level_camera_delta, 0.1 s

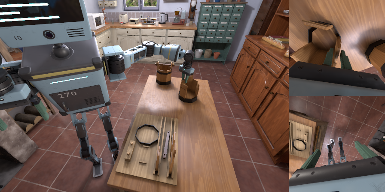R -398 325 301, 0 100 0, -94 0 -34, 110. L 315 576 953, 0 100 0, -57 0 82, 23. Base. Camera 1510, -1 61 80, 100 2 0

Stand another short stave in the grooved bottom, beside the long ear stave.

R500500500 L500500500500500500509 B500500500
